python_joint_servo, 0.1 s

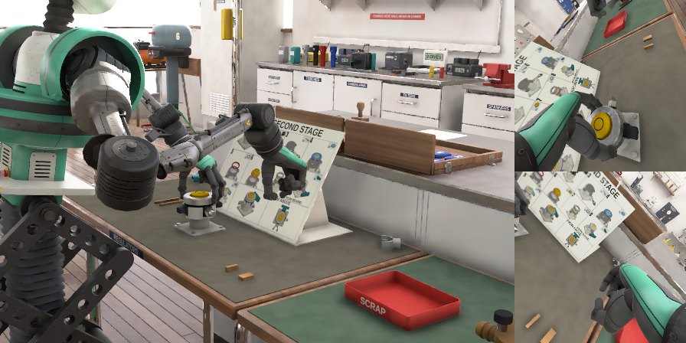R joints -27 59 34 132 62 -66 7, 398 -346 157, -1 -1 -100, 97 26 -2, 5, tips 17 32 106, 18 62 108, 7 43 74, -10 40 66, -21 39 59. L joints 104 38 -120 122 45 -37 52, 401 -2 88, 2 2 -100, -57 82 0, 75, tips 16 -1 124, 24 -91 125, 6 -91 125, -10 -40 62, -21 -39 56. Torso joints 218. Base. Camera -432 -1445 545, 56 80 -23, 82 -57 1
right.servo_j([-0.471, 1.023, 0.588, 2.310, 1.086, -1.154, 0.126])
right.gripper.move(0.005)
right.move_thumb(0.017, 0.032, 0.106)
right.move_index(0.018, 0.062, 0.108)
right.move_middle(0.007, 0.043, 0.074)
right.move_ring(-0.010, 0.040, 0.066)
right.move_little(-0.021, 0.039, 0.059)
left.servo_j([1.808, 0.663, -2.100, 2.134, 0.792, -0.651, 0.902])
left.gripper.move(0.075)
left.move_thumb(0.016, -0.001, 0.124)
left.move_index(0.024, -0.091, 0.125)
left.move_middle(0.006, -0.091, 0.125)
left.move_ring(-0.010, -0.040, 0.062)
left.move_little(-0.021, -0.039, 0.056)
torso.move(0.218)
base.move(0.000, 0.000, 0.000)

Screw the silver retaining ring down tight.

right.servo_j([-0.471, 1.024, 0.589, 2.311, 1.086, -1.156, 0.127])
right.move_thumb(0.018, 0.032, 0.106)
right.move_index(0.018, 0.061, 0.108)
left.servo_j([1.925, 0.621, -2.215, 2.073, 1.053, -0.435, 0.566])
left.gripper.move(0.060)
left.move_thumb(0.016, -0.023, 0.124)
left.move_index(0.023, -0.078, 0.125)
left.move_middle(0.006, -0.080, 0.124)
left.move_ring(-0.010, -0.040, 0.060)
left.move_little(-0.020, -0.040, 0.054)
